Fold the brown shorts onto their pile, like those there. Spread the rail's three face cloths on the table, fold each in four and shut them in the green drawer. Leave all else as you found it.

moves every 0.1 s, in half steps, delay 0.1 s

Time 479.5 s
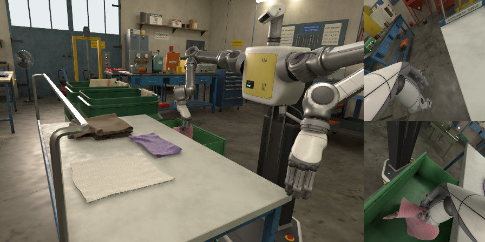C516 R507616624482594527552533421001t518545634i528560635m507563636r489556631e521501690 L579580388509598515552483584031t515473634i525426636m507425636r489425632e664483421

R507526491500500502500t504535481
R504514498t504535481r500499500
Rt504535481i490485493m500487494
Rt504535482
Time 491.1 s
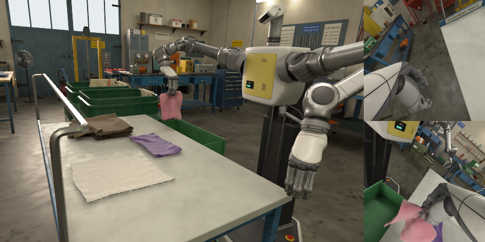C516 R488553584497600505555505417000t518548633i520564636m505561636r489555631e512483677 L579580388509598515552483584031t515473634i525426636m507425636r489425632e664483421

Rt504532482
Rt504532482
Rt504532482
Rt504532482
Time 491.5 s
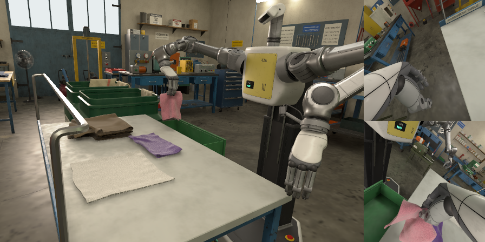C516 R488553584497600505555505417000t518548633i520564636m505561636r489555631e512483677 L579580388509598515552483584031t515473634i525426636m507425636r489425632e664483421

Rt504532482
Rt504532482
Rt504532482
Rt504532482
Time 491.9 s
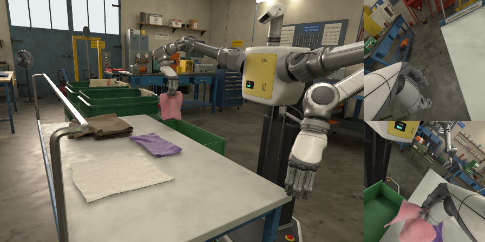C516 R488553584497600505555505417000t518548633i520564636m505561636r489555631e512483677 L579580388509598515552483584031t515473634i525426636m507425636r489425632e664483421

Rt504532482
Rt504532482
Rt504532482
Rt504532482
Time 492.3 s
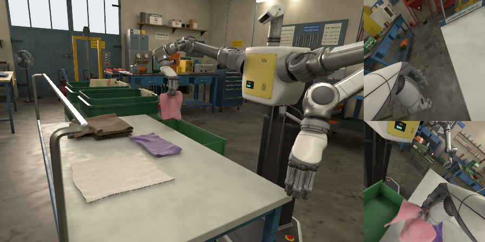C516 R488553584497600505555505417000t518548633i520564636m505561636r489555631e512483677 L579580388509598515552483584031t515473634i525426636m507425636r489425632e664483421

Rt504532482
Rt504532482
Rt504532482
R503498492t504532482
R504498481t504532482e486496481
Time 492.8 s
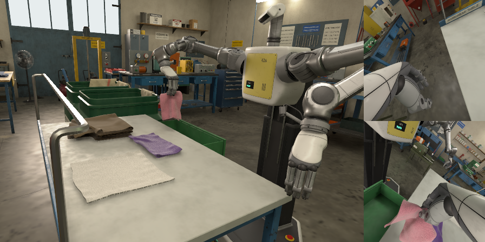C516 R488553584497600505555505417000t518548633i520564636m505561636r489555631e512483677 L579580388509598515552483584031t515473634i525426636m507425636r489425632e664483421

R507500473t504532482
R509498467498500500500t504532482
R510498463t504532482
R512498461t504532482
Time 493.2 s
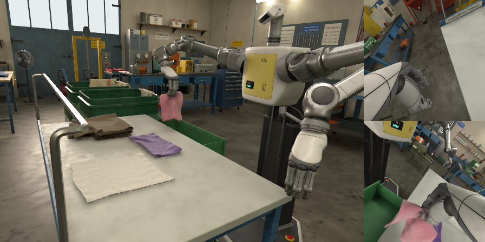C516 R489553578497600504555505417000t518548633i520564636m505561636r489555631e508483672 L579580388509598515552483584031t515473634i525426636m507425636r489425632e664483421

R514500456t504532482
R513500452498500498500t504532482
R515500448t504532482
R516500444t504532482e473498456
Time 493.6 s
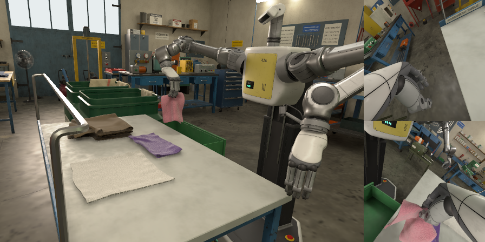C516 R492553568498600504555505417000t518548633i520564636m505561636r489555631e502484665 L579580388509598515552483584031t515473634i525426636m507425636r489425632e664483421

R518498442t504532482
R520498440t504532482
R522500435t504532482
R521502431496500500500t504532482
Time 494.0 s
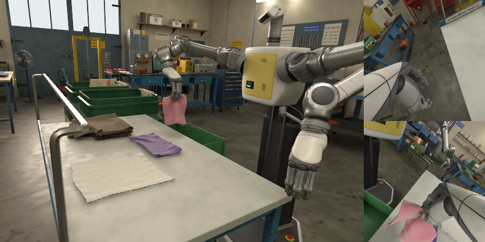C516 R495553555498600504555505417000t518548633i520564636m505561636r489555631e497484654 L579580388509598515552483584031t515473634i525426636m507425636r489425632e664483421

R523502429t504532482
R525502427t504532482e475502432
R526502425t504532482e476500428
R530502422t504532482e480500426
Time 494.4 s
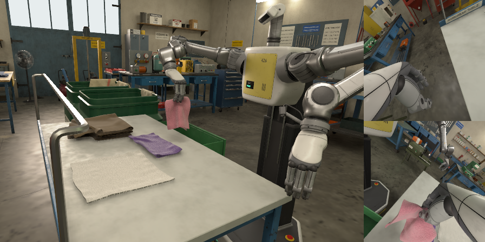C516 R500554539498600503555504417000t518548633i520564636m505561636r489555631e491484640 L579580388509598515552483584031t515473634i525426636m507425636r489425632e664482421

R530502422t504532482e482506425
R530502422t504532482e486504421
R532502422496500498500t504532482e488506423
R534504420t504532482e492508420
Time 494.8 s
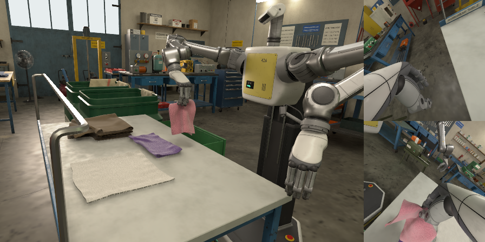C516 R506555522498600503555504417000t518548633i520564636m505561636r489555631e488485624 L579580388509598515552483584031t515473634i525426636m507425636r489425632e664482421

R536504420t504532482e495508416
R536504420t504532482e500506418
R536504420t504532482e504506417
R536504422t504532482e508508417
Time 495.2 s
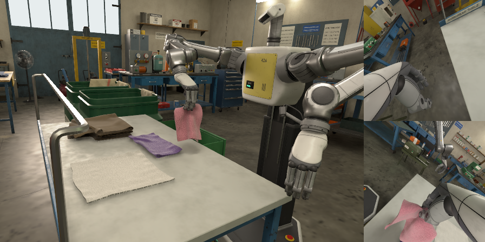C516 R512556507499600503555503417000t518548633i520564636m505561636r489555631e488485610 L579580388509598515552483584031t515473634i525426636m507425636r489425632e664482421

R536504424496500500500t504532482e510512421
R537504426t504532482e514510420
R535506428t504532482e516512424
R535506430t504532482e520510424
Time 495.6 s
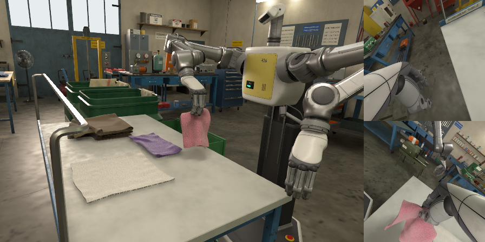C516 R521557488500600502555502417000t518548633i520564636m505561636r489555631e491487589 L579580388509598515552483584031t515473634i525426636m507425636r489425632e664482421

R535504432t504532482
R534504436496500500500t504532482
R532504438t504532482
R530504443t504532482
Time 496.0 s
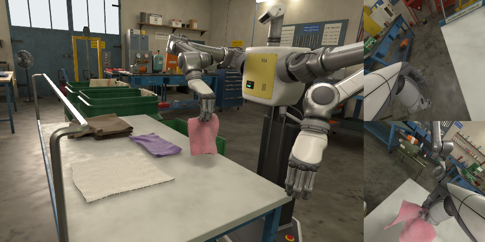C516 R528559473500600501556501417000t518548633i520564636m505561636r489555631e496490575 L579580388509598515552483584031t515473634i525426636m507425636r489425632e664482421

R529504447t504532482e528508443
R527504451t504532482
R526502455t504532482
R524502461t504532482
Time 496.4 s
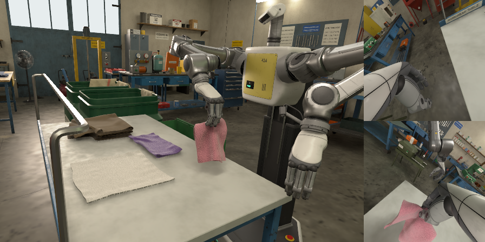C516 R533560462500600501556501417000t518548633i520564636m505561636r489555631e501491564 L579580388509598515552483584031t515473634i525426636m507425636r489425632e664482421

R521500466t504532482
R517500470496500498500t504532482
R512500483t504532482
R506500495t504532482
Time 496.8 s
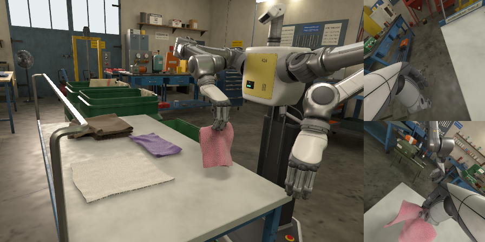C516 R537561454500600500556500417000t518548633i520564636m505561636r489555631e505494558 L579580388509598515552483584031t515473634i525426636m507425636r489425632e664482421

Rt504532482
Rt504532482
Rt504532482
Rt504532482
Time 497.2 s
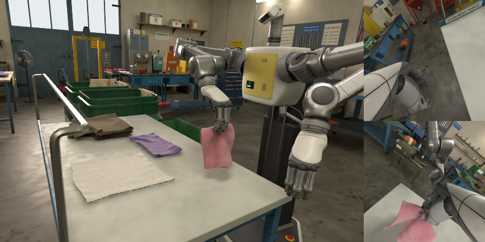C516 R538561454500600500556499417000t518548633i520564636m505561636r489555631e505494558 L579580388509598515552483584031t515473634i525426636m507425636r489425632e664482421

Rt504532482
R503498506t504532482
Rt504532482
Rt504532482
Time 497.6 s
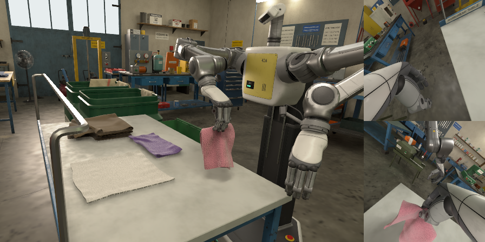C516 R538561454500600500556499417000t518548633i520564636m505561636r489555631e505494559 L579580388509598515552483584031t515473634i525426636m507425636r489425632e664482421

Rt504532482
Rt504532482
Rt504532482
Rt504532482
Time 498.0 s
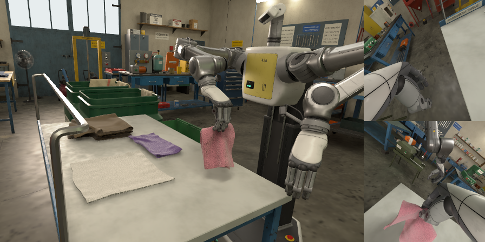C516 R538561454500600500556499417000t518548633i520564636m505561636r489555631e505494559 L579580388509598515552483584031t515473634i525426636m507425636r489425632e664482421

Rt504532482 E503500
Rt504532482 E520498
Rt504532482 E551494
Rt504532482 E585490
